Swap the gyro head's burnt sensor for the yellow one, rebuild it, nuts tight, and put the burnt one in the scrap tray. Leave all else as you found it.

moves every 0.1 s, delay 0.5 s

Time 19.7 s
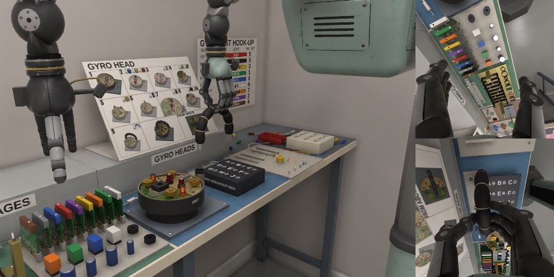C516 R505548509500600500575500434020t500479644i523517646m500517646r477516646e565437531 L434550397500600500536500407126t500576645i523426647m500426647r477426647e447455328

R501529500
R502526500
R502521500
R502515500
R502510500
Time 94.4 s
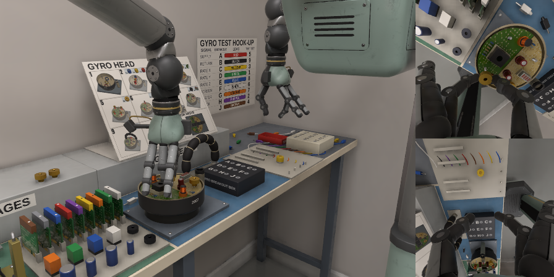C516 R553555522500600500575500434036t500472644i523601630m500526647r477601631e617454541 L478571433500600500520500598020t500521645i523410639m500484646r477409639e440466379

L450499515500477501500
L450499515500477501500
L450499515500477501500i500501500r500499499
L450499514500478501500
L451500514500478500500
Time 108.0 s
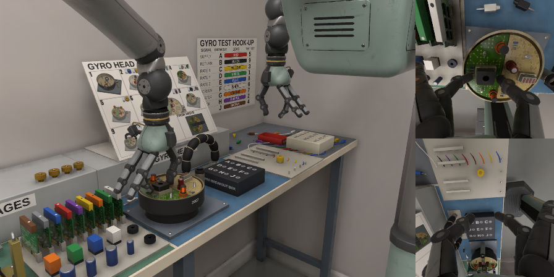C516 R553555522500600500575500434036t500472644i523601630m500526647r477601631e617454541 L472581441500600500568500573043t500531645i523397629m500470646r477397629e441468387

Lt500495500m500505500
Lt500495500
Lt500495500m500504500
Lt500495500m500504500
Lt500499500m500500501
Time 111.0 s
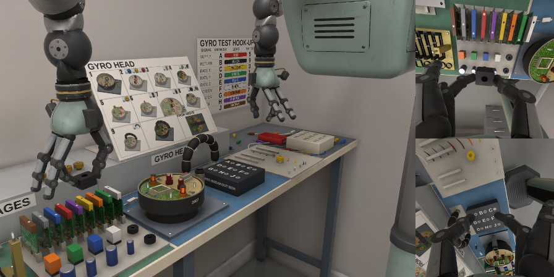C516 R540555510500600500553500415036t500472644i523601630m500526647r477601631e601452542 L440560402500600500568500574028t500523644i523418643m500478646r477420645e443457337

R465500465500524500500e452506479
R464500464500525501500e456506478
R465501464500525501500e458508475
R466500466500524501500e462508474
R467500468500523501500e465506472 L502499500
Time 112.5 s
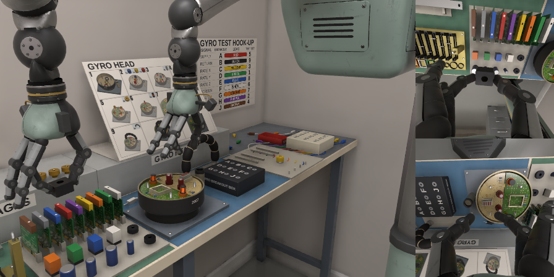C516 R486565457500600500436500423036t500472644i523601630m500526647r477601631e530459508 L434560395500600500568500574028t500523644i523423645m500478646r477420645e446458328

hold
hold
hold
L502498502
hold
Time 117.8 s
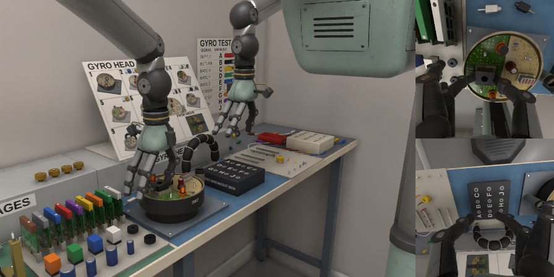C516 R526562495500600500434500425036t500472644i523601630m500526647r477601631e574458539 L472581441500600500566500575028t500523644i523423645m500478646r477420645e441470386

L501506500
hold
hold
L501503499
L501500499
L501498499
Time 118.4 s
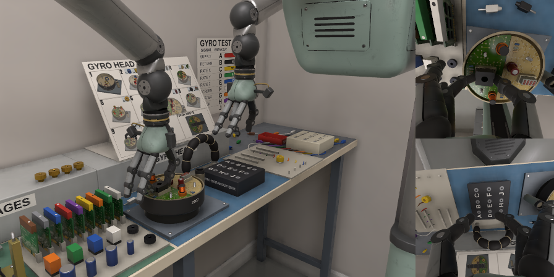C516 R526562494500600500434500425036t500472644i523601630m500526647r477601631e574458539 L472582441500600500566500575028t500523644i523423645m500478645r477420645e441470386

L501496499
L501494500
L501493500
L501492499
L501491499
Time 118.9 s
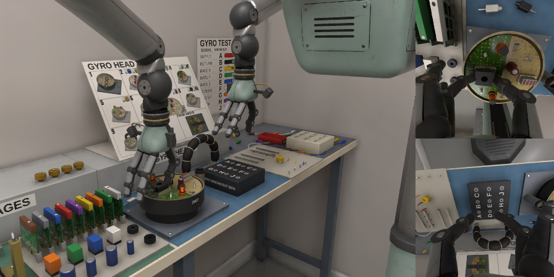C516 R526562495500600500434500425036t500472644i523601630m500526647r477601631e574458539 L472581441500600500566500575028t500523644i523423645m500477645r477420645e441470386

L501491499
L501492500
L500495500
hold
hold
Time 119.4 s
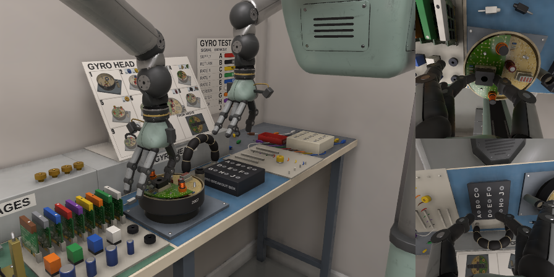C516 R526562495500600500434500425036t500472644i523601630m500526647r477601631e574458539 L472578441500600500566500575028t500523644i523423645m500477646r477420645e441469385

L501499499
L501496499
L499485497
L496474493e498480490
L487471482
L477476469
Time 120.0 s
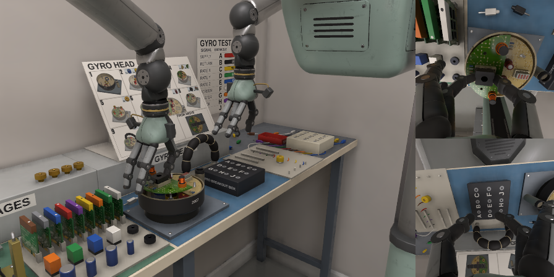C516 R526562495500600500434500425036t500472644i523601630m500526647r477601631e574458539 L472576441500600500566500575028t500523644i523423645m500477646r477420645e441467385

L470484461
R499499497 L467491459
R494499493 L467495459
R488499488 L468495459
R479499480e469499488 L468495459
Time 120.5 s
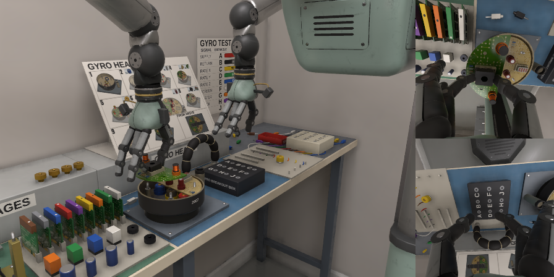C516 R526562495500600500434500425036t500472644i523601630m500526647r477601631e574458539 L467566436500600500566500575028t500523644i523423645m500477646r477420645e440460379

R471500472e460499483 L467495458
R467500468e456502477 L469495461
R465499466e458503476 L473495466
R465498466e459504472 L482496476
R467499468e464504473 L491497486
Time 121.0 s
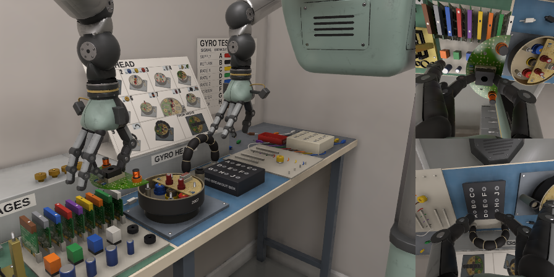C516 R522562491500600500433500425036t500472644i523601630m500526647r477601631e570458538 L449562413500600500566500575028t500523644i523423645m500477646r477420645e440458350

R467500469e465504469 L497498494
R467501469
R470509470
R476518475
R486523485500501501500
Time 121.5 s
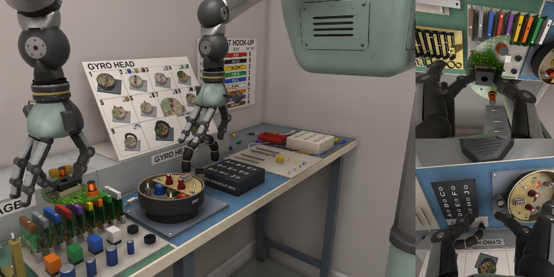C516 R502562473501600500433501425036t500472644i523601630m500526647r477601631e546459525 L435560396501600500566500575028t500523644i523423645m500477646r477420645e446458330

R495522494
R500513499
hold
hold
hold
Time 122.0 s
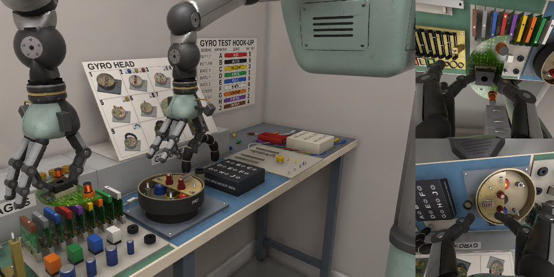C516 R486568457501600500433501425036t500472644i523601630m500526647r477601631e530463508 L434560395501600500566500575028t500523644i523423645m500477646r477420645e446459329

hold
hold
R502499501
R503499501
hold
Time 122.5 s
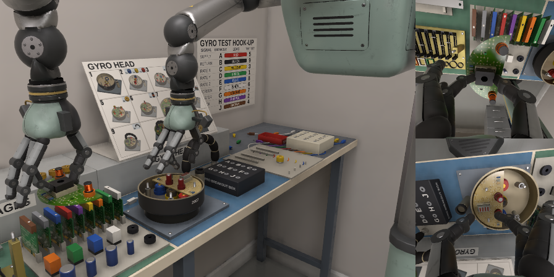C516 R485573457500600500433500426036t500472644i523601630m500526647r477601631e528468506 L434560395500600499566500575028t500523644i523423645m500477646r477420645e446458329

hold
hold
R501506500
R501512501
R502513501
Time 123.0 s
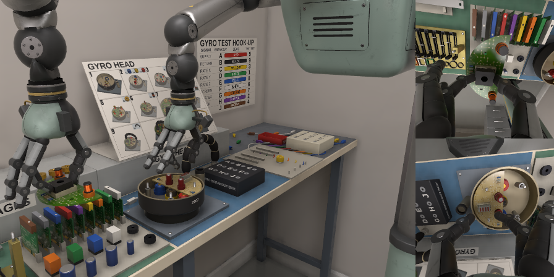C516 R485573457500600500433500426036t500472644i523601630m500526647r477601631e528468506 L434560395500600499566500575028t500523644i523423645m500477646r477420645e446458329

R502512500e498506496
R502512500e498506496
R501510500e498506497
R501505500 Le500501500
hold
hold
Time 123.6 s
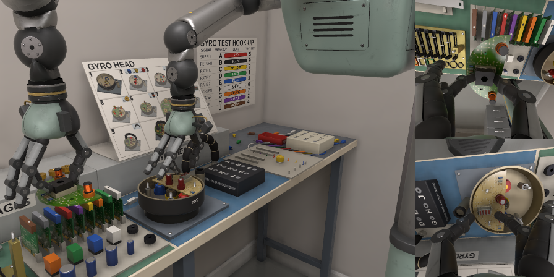C516 R485577457500600500433500426036t500472644i523601630m500526647r477601631e528471506 L434560395500600499566500575028t500523644i523423645m500477646r477420645e446458329

R502500500
hold
R502499500500499500500
Rt500502501m500496500r500502498
R501499500t500504501m500495500
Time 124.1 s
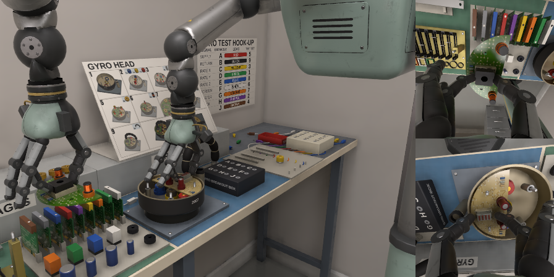C516 R485581457500600500433500426036t500472644i523601630m500526647r477601631e527473505 L434560395500600500566500575028t500523644i523423645m500477646r477420645e446458329

Rm500495500
Rt500505500m500495500
Rt500506500m500495500
Rt500506500m500495500
Rt500501500m500499500
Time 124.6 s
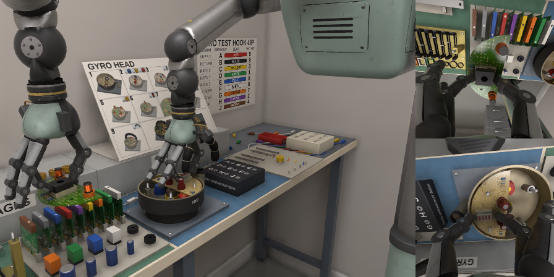C516 R485581457500600500433500425033t500473645i523601630m500524647r477601631e527473505 L434560395500600499566500575028t500523644i523423645m500477646r477420645e446458329

Rt500506497i500500499m500490496r500501499
Rt500512495i500497503m500482492r500498502
Rt500516494i500494505m500477490r500495504
R502496500i500493505r500493505
R502491500i500493505r500493505
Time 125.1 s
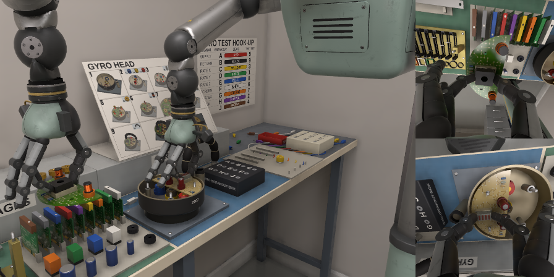C516 R485581457500600500433500425023t500478646i523601630m500519647r477600631e527473505 L434560395500600499566500575028t500523644i523423645m500477646r477420645e446458329

R501487501i500493505r500493505
R501484500i500493504r500493504
R502477500i500494504r500494504
R503467501
R509464510i500495502r500495503
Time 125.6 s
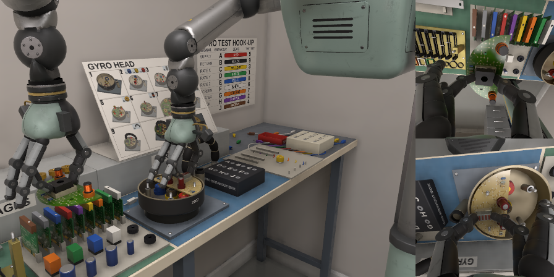C516 R485580457500600500433500425020t500479645i523594637m500517646r477594636e527472505 L434560395500600499566500575028t500523644i523423645m500477646r477420645e446458329

R520470523i500498501r500498501
R529481533i500498501e527483530 Lt500487496m500523491
R533491539i500497502r500499500e532488532
R534497540e535495531
R535499541i500498501r500498501e539497531
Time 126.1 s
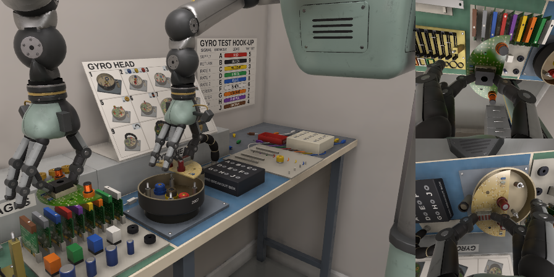C516 R486567457500600500434500425020t500479645i523586642m500517646r477586642e529466507 L434560395500600499566500575028t500523644i523423645m500477646r477420645e446458329

R534499540i500500499r500497501e541497529
R532499541e542497525
R531500542i500499500r500497501e543497522
R530500543i500497501r500498501e545498520
R528499544e545498517
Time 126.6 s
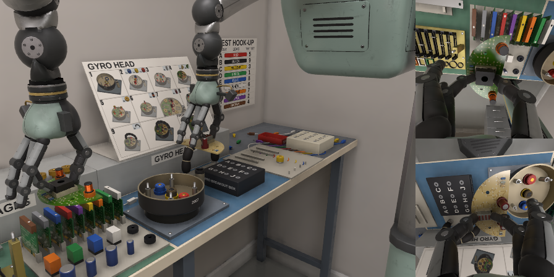C516 R502561477500600500433500425020t500479645i523581645m500517646r477582643e545458523 L434560395500600499566500575028t500524644i523423645m500478646r477420645e446458329

R527499545e544499513
R526499546e543499510
R525499545e540500507
R523499546e534500504
R522500546e530501502
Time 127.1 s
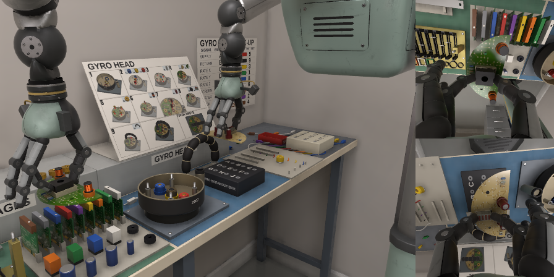C516 R518561500500600500434500425020t500479645i523579644m500517646r477579645e569456537 L434560395500600500566500575028t500524644i523423645m500478646r477420645e446458329

R522502547e527502501
R521505545
R518514539500500500500
R515526529
R509535518e500522502
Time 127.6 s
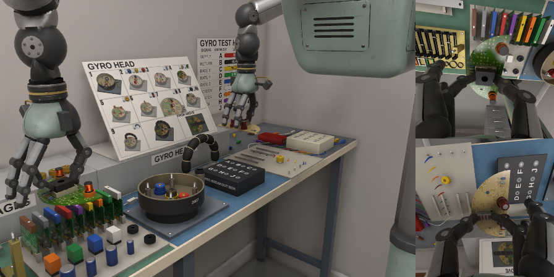C516 R531561526500600500434500425020t500479645i523578645m500517646r477578645e593456542 L434560395500600499566500575028t500524644i523423645m500478646r477420645e446458329

R504539508
R502536502
R501528500
R501517498
R501506498
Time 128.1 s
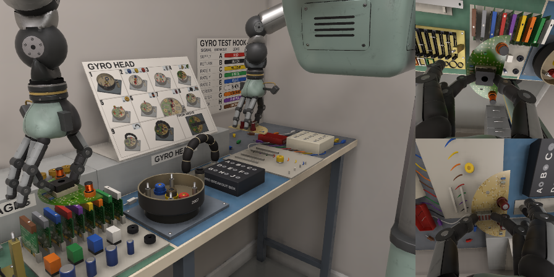C516 R541570547500600499434500425020t500479645i523578645m500517646r477578645e605460543 L434560395500600499566500575028t500524644i523423645m500478646r477420645e446458329

hold
R501499500
hold
R501503500
R501510500499500501500
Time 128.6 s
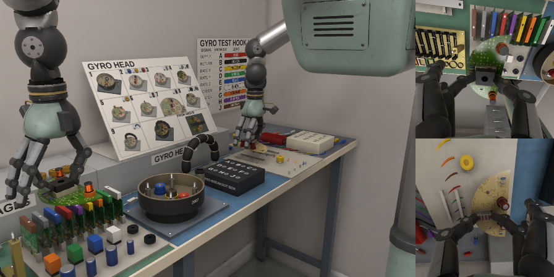C516 R541585548500600500434500425020t500479645i523578645m500517646r477578645e601469543 L434560395500600499566500575028t500524644i523423645m500478646r477420645e446458329

R501515500498500502500
R501516500498501502500
R500514500
R500510499
R501507499
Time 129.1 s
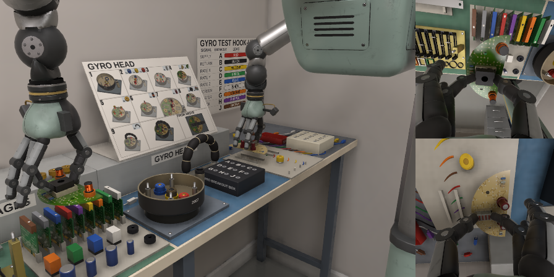C516 R541587549500600500434500425020t500479645i523578645m500517646r477578645e601470543 L434560395500600499566500575028t500524644i523423645m500478646r477420645e446458329

R501505499e500509499
hold
R502501500
hold
hold
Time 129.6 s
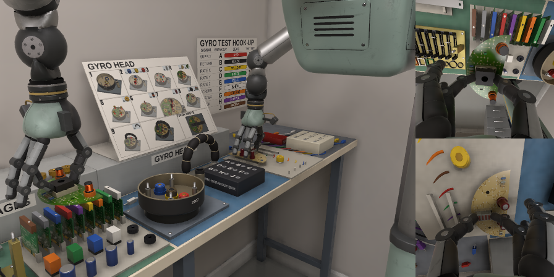C516 R541595549498600497433497426020t500479645i523578645m500517646r477578645e600474543 L434560395500600499566500575028t500524644i523423645m500478646r477420645e446458329

Rt500507497m500489496
Rt500501500m500499500
Rt500499500m500501500
hold
Rt500499500m500500499
Rt500499500m500501500
Rt500495500i500502499m500505500r500502499
Rt500493500i500512494m500507501r500513493
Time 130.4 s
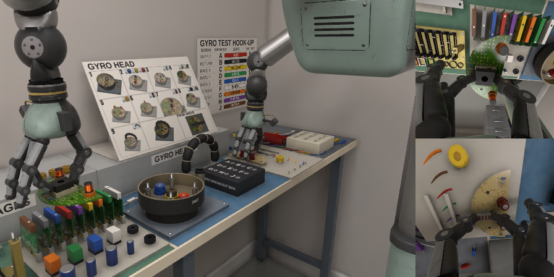C516 R541595549497600497433496426022t500478645i523578645m500518646r477578645e600476543 L434560395500600499566500575028t500524644i523423645m500478646r477420645e446458329

Rt500493500i500514492r500516491
Rt500497500i500517490m500503500r500518488
R501494499t500500501i500514490r500513491
R501486499t500501500i500510493r500509493
R500476500i500506495r500505496
R500466500
R501458499r500501499
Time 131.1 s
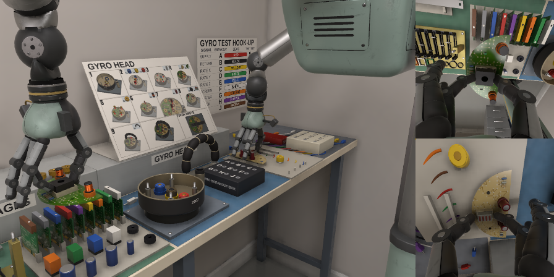C516 R541596549498600498433497426035t500472645i523587640m500525647r477588640e600476543 L434560395500600499566500575028t500524644i523423645m500478646r477420645e446458329

R500452498
R495451491499500500500e505478500
R489455480
R482467470
R476481461499500500500
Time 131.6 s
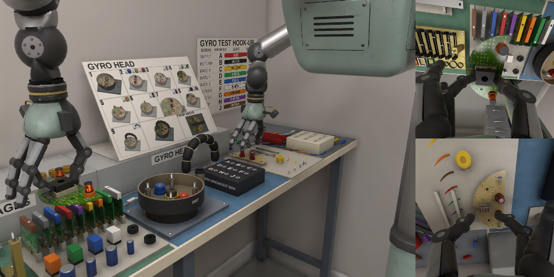C516 R541588549497600498433497426037t500472645i523602630m500526646r477602630e604472543 L434560395500600499566500575028t500524644i523423645m500478646r477420645e446458329

R473492456499500501500
R472498455499500501500e466498500
R473499455499500501500
R473499454
R473499455498500501500
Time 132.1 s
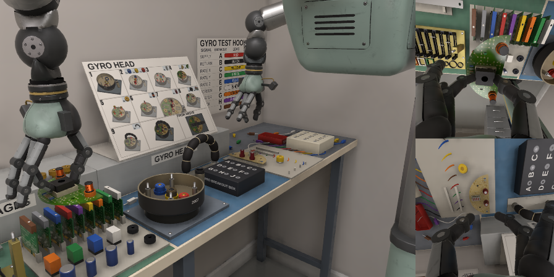C516 R536562541497600497433496426036t500472645i523602629m500526646r477602630e606462543 L434560395500600499566500575028t500524644i523423645m500478646r477420645e446458329

R473500455e460502493
R473500455499500501500e457500490
R472499455499500501500
R473499456499500502500
R474500455
